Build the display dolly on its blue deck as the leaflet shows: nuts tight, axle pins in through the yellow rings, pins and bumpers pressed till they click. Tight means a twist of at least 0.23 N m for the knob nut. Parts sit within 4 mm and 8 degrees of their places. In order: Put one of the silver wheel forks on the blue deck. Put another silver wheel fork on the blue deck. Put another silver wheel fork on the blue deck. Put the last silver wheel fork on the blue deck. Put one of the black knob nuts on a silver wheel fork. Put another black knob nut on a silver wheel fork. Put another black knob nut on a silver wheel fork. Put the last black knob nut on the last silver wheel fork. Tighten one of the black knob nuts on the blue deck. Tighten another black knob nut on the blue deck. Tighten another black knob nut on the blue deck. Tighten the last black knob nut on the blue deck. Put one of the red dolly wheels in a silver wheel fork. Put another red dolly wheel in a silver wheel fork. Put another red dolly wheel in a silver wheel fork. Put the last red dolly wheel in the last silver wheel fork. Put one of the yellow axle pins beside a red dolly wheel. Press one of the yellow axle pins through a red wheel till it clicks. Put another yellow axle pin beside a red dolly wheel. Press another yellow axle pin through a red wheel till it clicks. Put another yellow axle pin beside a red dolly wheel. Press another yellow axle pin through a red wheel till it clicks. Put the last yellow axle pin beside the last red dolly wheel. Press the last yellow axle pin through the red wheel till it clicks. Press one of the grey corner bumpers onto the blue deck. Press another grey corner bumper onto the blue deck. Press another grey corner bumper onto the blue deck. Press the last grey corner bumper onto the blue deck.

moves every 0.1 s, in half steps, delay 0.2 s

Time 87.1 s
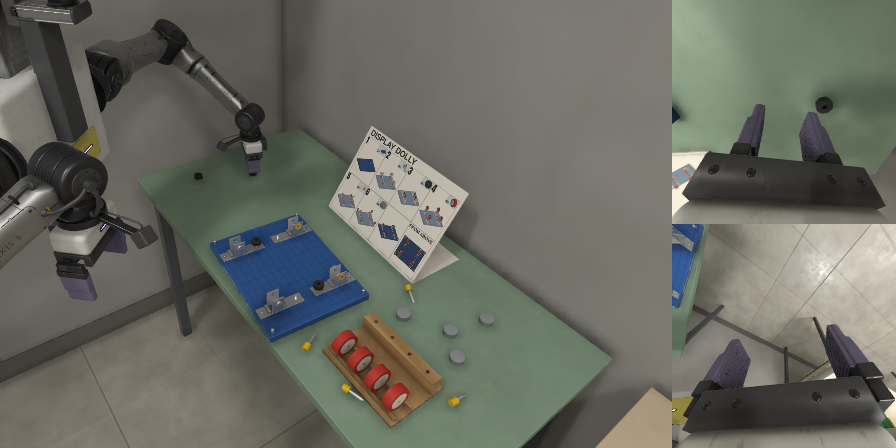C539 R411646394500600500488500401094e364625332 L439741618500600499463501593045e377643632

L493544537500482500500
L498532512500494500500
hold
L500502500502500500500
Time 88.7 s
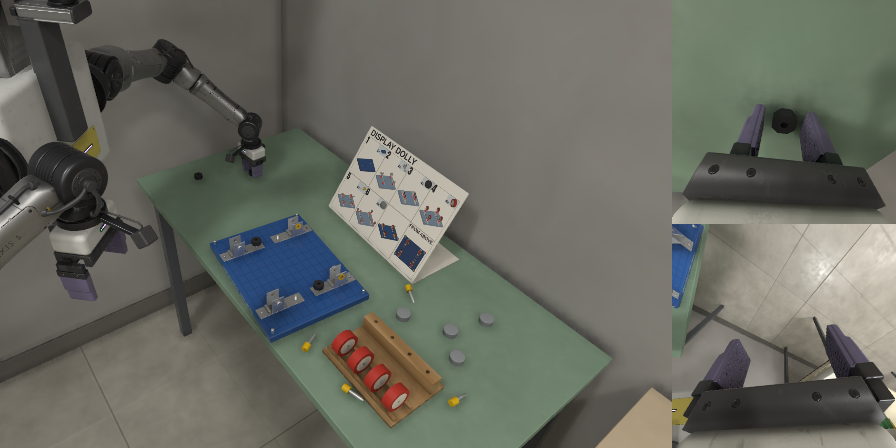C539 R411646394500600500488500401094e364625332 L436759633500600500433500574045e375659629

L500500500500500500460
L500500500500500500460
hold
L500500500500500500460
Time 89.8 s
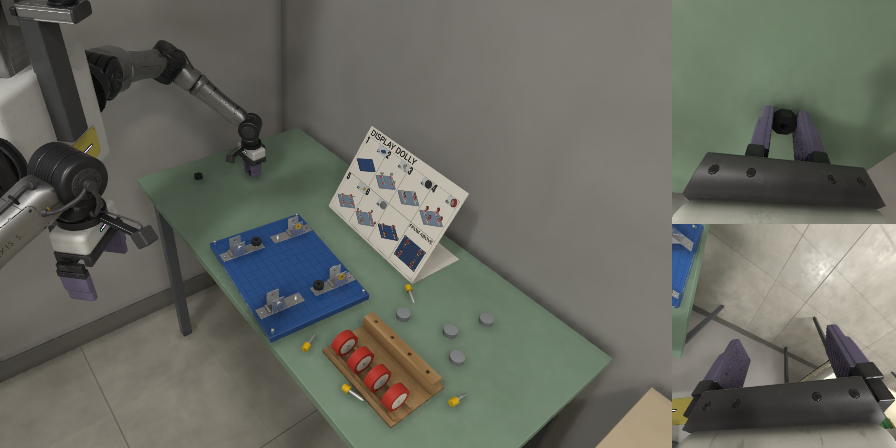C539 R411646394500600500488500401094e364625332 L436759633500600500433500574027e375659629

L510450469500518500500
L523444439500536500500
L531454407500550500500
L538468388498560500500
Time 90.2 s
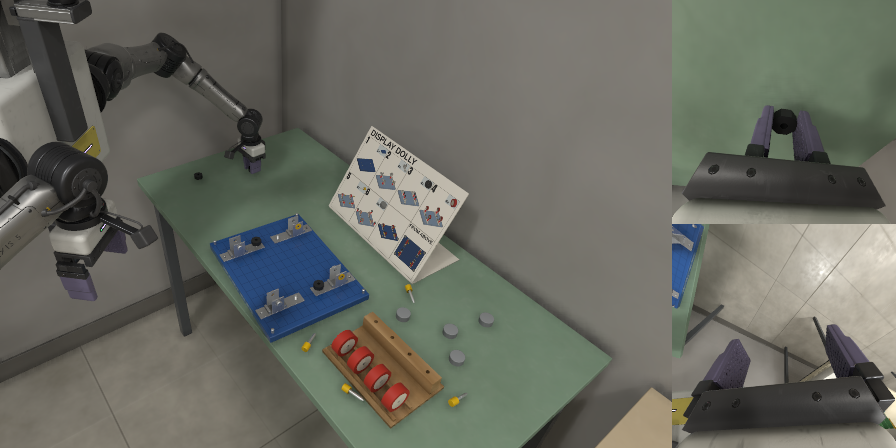C539 R411646394500600500488500401094e364625332 L437753631500600500437500578027e375653631

L539480380498564502500
L541482382500566500500
L541484382500566500500
L539484380500566500500
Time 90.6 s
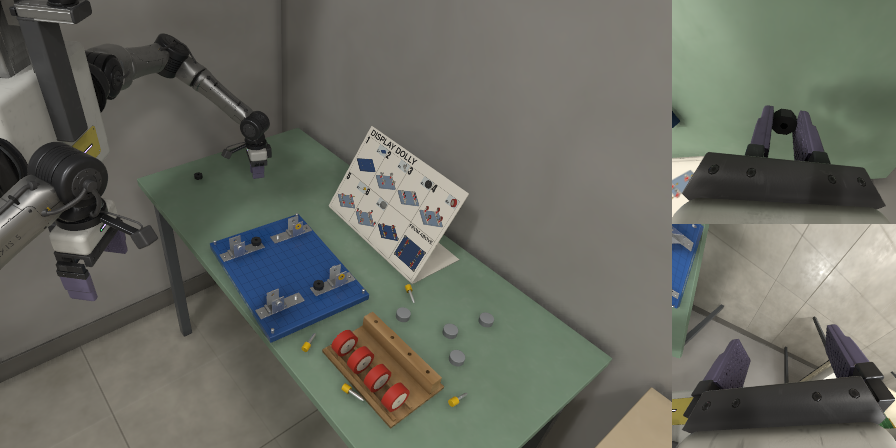C539 R411646394500600500488500401094e364625332 L444745608500600500475500597027e378656629

L539484380500566500500
L539484380500564500500
L541484382498564500500
L541486381498566500500
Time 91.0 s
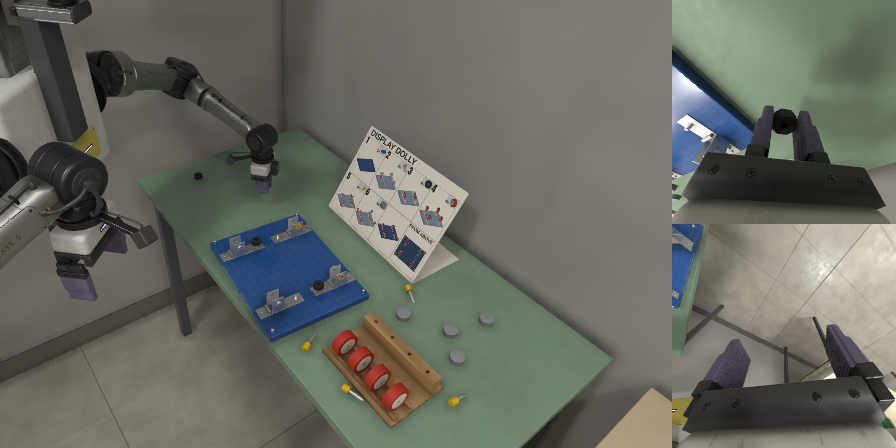C539 R411646394500600500488500401094e364625332 L453741583500600500524500597027e386670622

L539492382500566500500
L536502388500562500500
L529522409500548500500
L521540436500534500500
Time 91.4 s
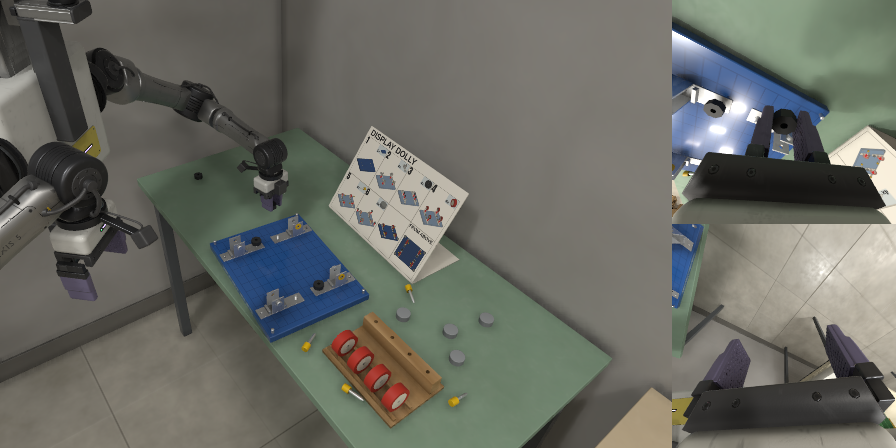C539 R411646394500600500488500401094e364625332 L462738557500600500567500574027e399682609

L510542469500518500500
L503534492
L500520502
hold
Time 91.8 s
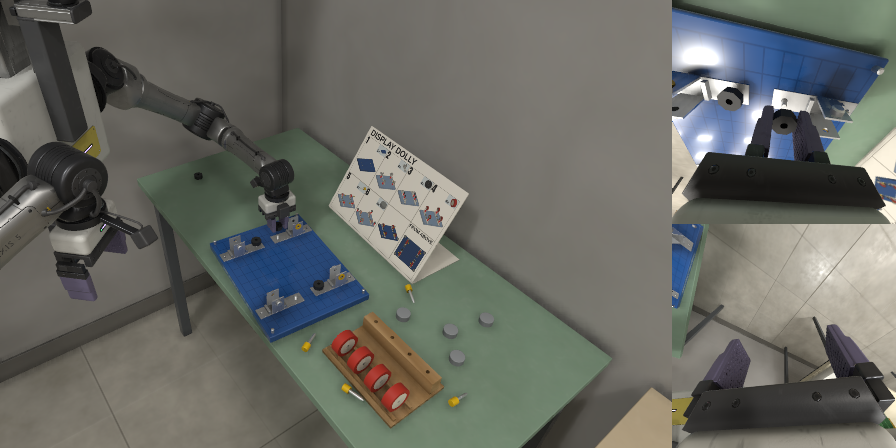C539 R411646394500600500488500401094e364625332 L466745542500600500585500553027e407689598

hold
hold
L500508502
L500514502
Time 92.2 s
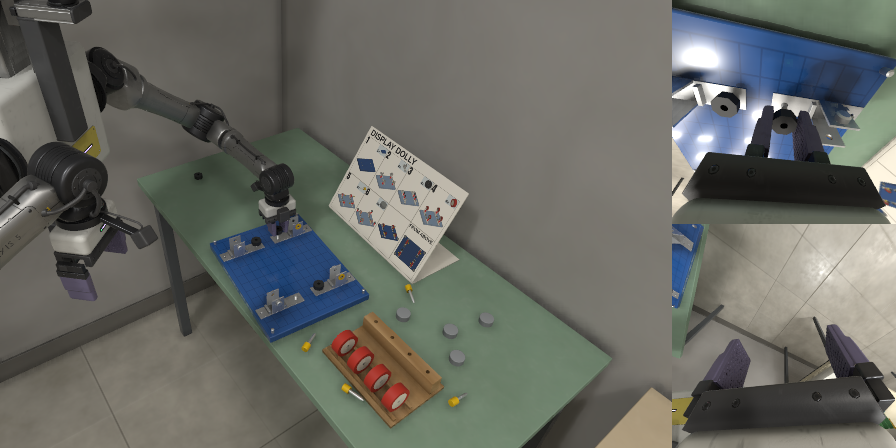C539 R411646394500600500488500401094e364625332 L466748543500600500585500553027e407690598

L498518500
L500518498
L500512500
hold
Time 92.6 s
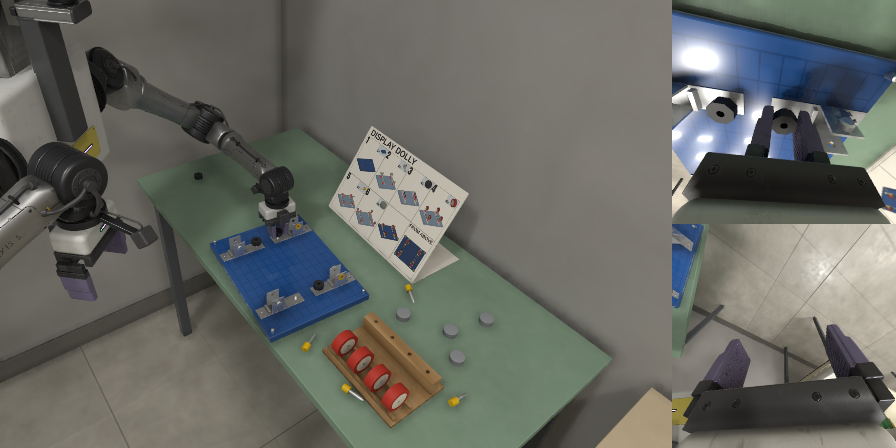C539 R411646394500600500488500401094e364625332 L466751543500600500585500553027e407691597

hold
hold
L500500500e489516492
Le482526485
Le484522488
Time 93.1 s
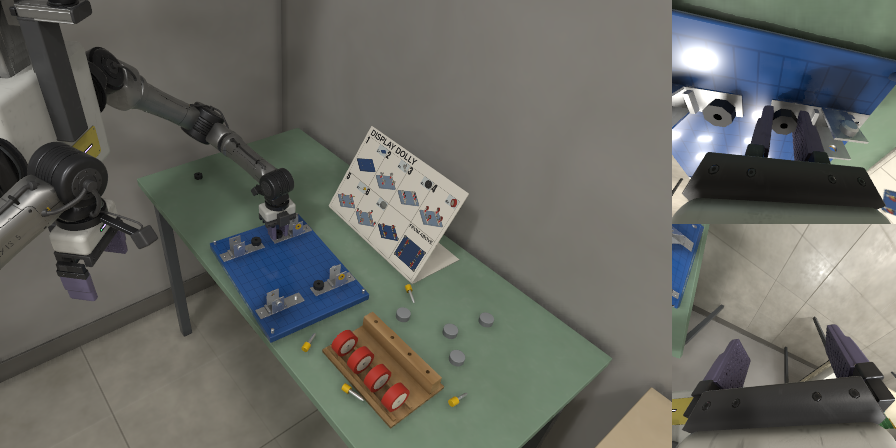C539 R411646394500600500488500401094e364625332 L466752543500600500585500553027e406691597

hold
hold
L500500500500500500510
L500500500500500500509
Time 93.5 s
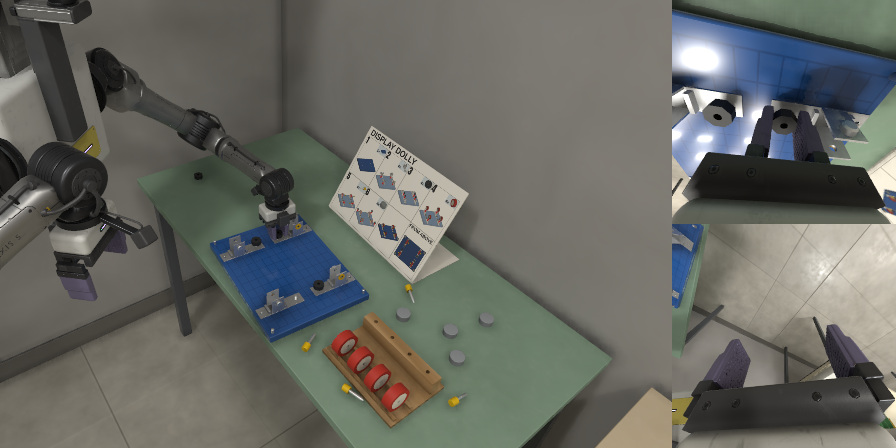C539 R411646394500600500488500401094e364625332 L466752543500600500585500553027e404695594

hold
hold
L500498500
L500486500
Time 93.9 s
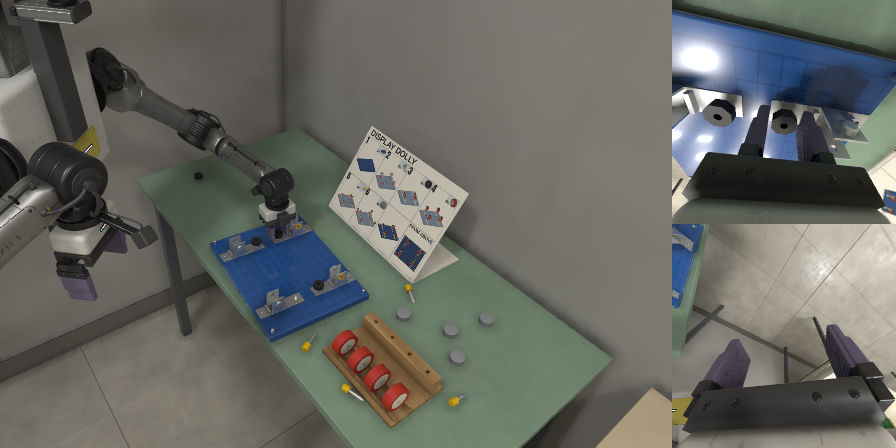C539 R411646394500600500488500401094e364625332 L466752543500600500585500553036e404695594

L497470504500496500509
L483454520500480500500
L466450538500460500500
L445462561500434500500
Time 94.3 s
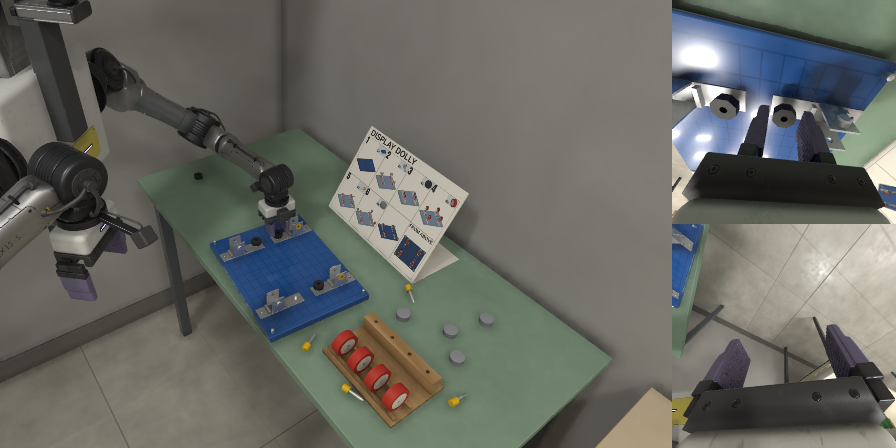C539 R411646394500600500488500401094e364625332 L466747543500600500583500555036e404694595

L429480575500416500500
L422494584500408502500
L421500586500406502500
L423500586500404500500
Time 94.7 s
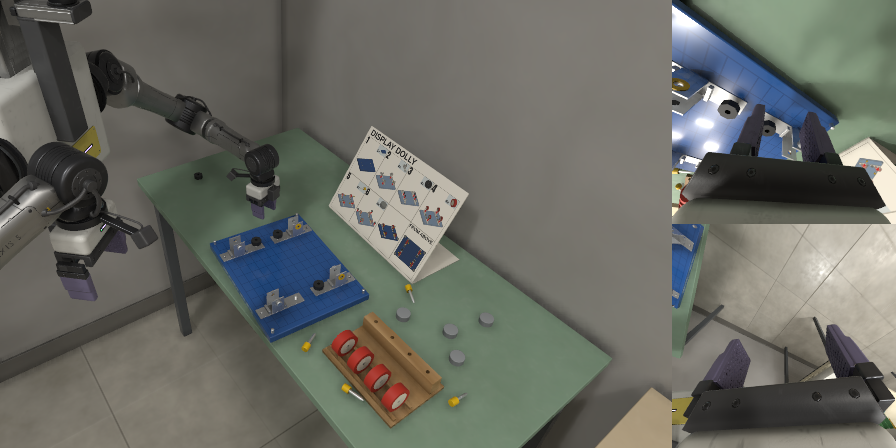C539 R411646394500600500488500401094e364625332 L453740557500600500545500589045e392690607

L422500584500404500500
L426500581500410500500e413446544
L431500577500414500500e425436542
L433502573500418500500e432432537
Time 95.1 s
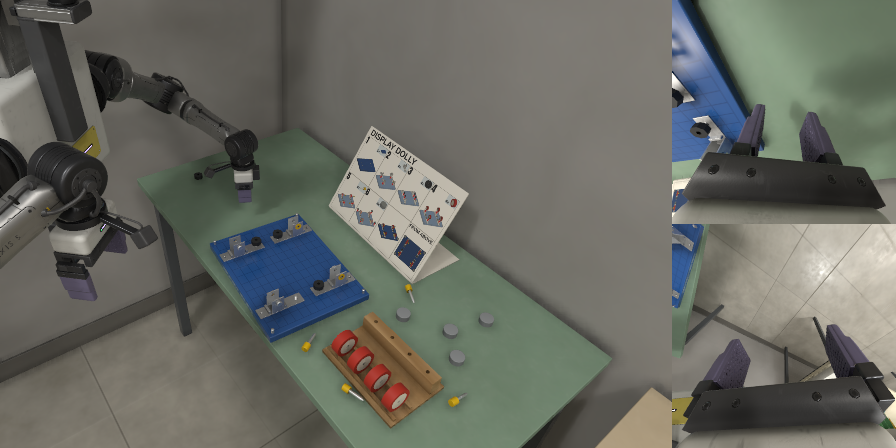C539 R411646394500600500488500401094e364625332 L436740575500600500476500597045e373680620

L435502572500420500500e426448522
L431502571500418502500e405480501
L425502576500412502500
L422502584500408502500
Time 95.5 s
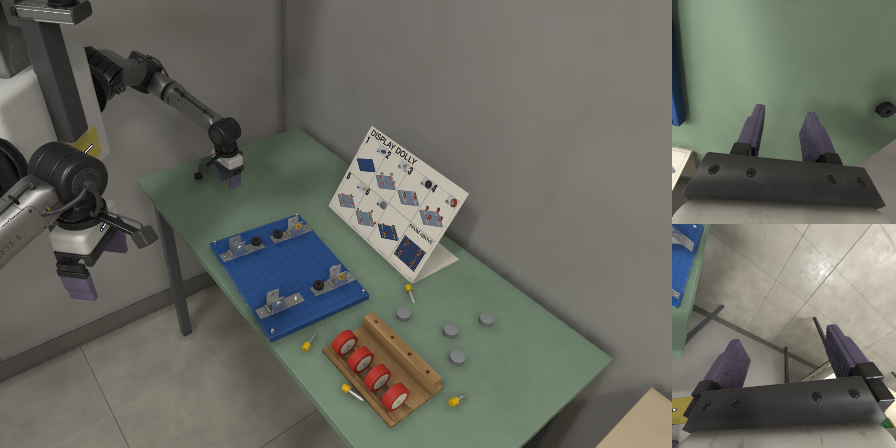C539 R412646394500600500488500401094e364625332 L423740591501600500424501565045e356667627

L419502588502406500500
L421504586502406500500e390538438
L422508584502406500500e401566415
L427518577500412502500e427564419
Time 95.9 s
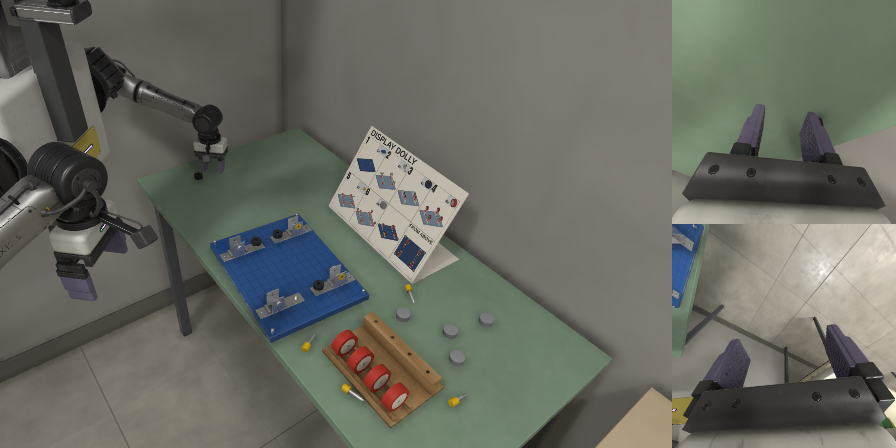C539 R411646394500600500488500401094e364625332 L404740612501600500400501493045e325672617

L439536558500428502500
L460546543500450502500
L479544523500474500500
L493534507500490500500
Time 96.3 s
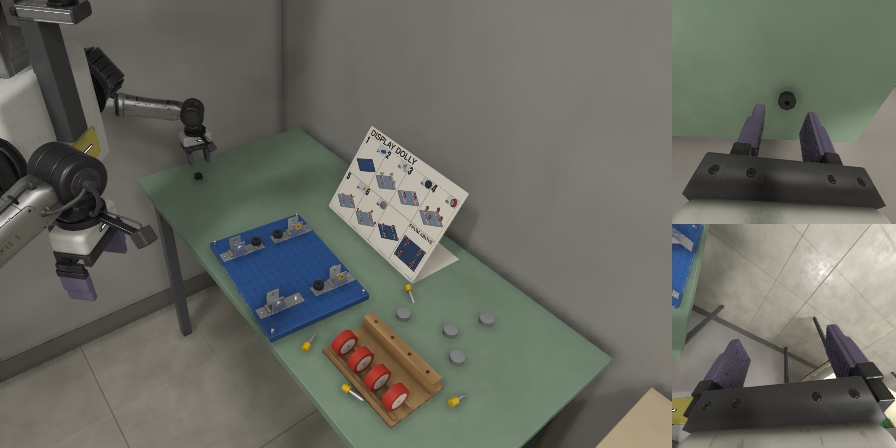C539 R411646394500600500488500401094e364625332 L391746625500600500418500443045e314682604

L498518500
L500506500502500500500
L500500500
hold
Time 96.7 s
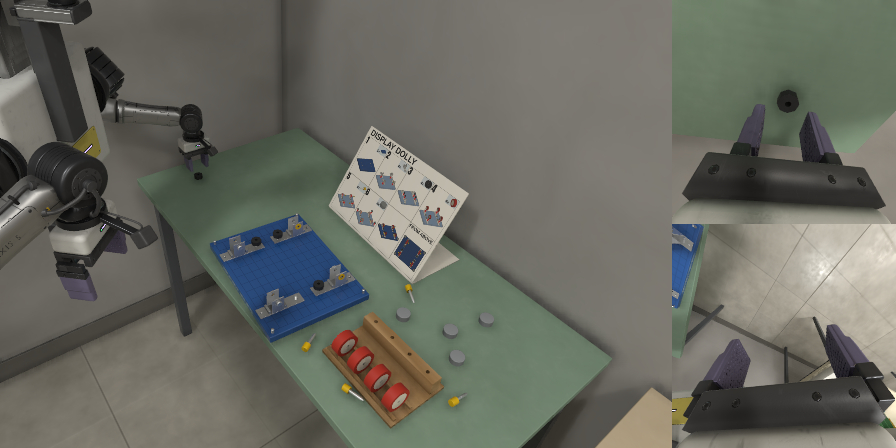C539 R411646394500600500488500401094e364625332 L390750626500600500421500439045e314684602

L500502498500504500500
L501506496500516500500
L501514492500528500500
L502524488500538500500
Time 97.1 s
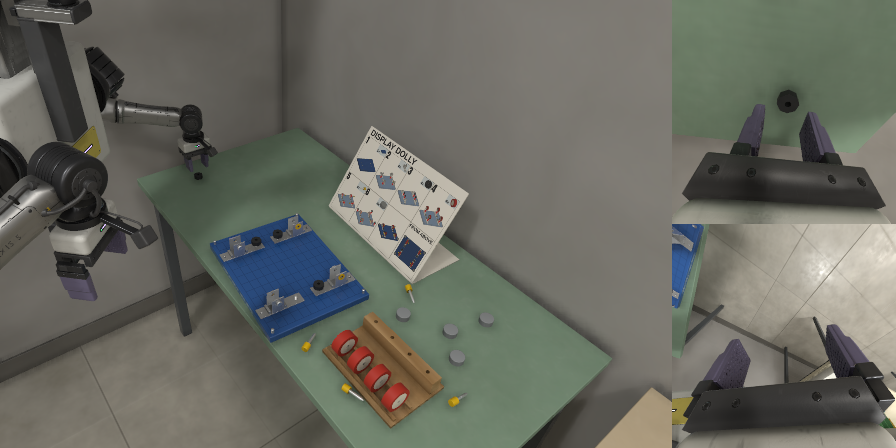C539 R411646394500600500488500401094e364625332 L390751626500600500419500441045e314684602

L501532490498536500500
L501534494498520500500
L502528498500506500460
L500514500500500500460
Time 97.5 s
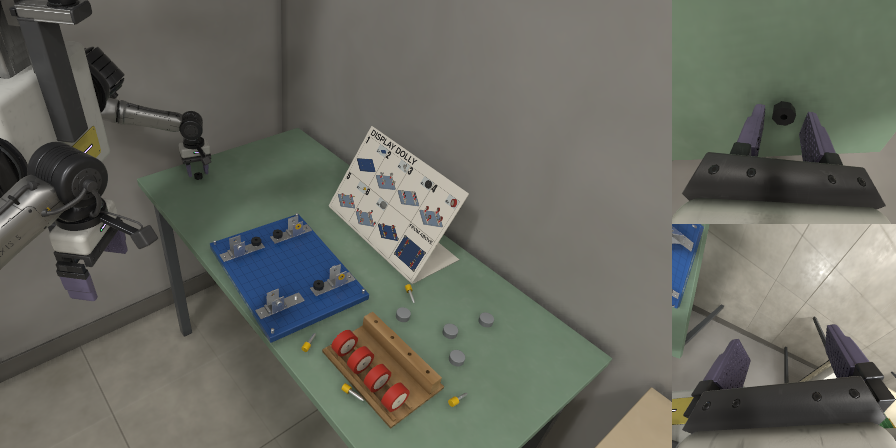C539 R411646394500600500488500401094e364625332 L390756624500600500407500463045e315683604

L500504500500500500460
hold
L500500500500500500460
L500498500500500500467
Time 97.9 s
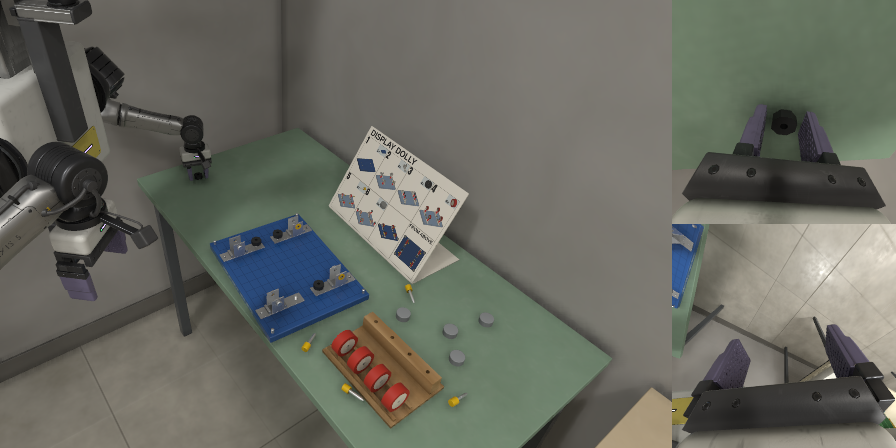C539 R411646394500600500488500401094e364625332 L390759624500600500407500464037e316684604

hold
hold
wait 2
L500484498
L505466493500504500500
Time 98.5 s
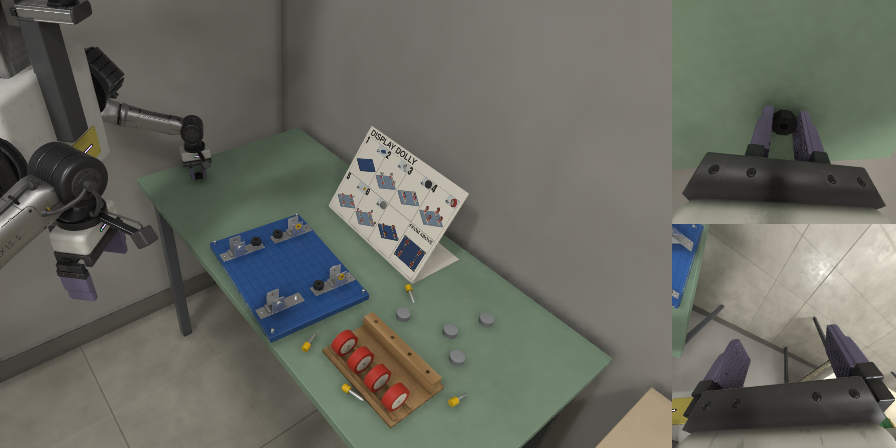C539 R411646394500600500488500401094e364625332 L390759624500600500407500464027e316684604

L523452469500520500500
L541448439500536500500e516476529
L559460413500552500500e537482538
L567476398500560500500e559494539
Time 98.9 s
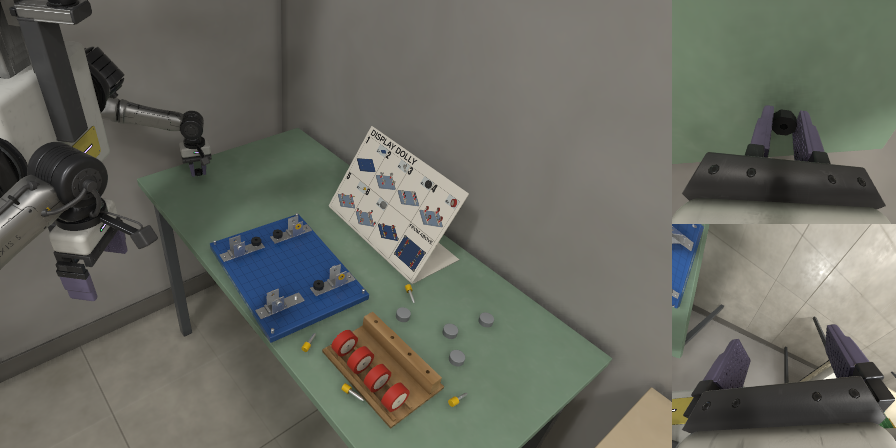C539 R411646394500600500488500401094e364625332 L392753621500600500405500469027e316682605

L572484393500564500500
L572488391498564500500
L572490391498566500500
L572490391498566500500
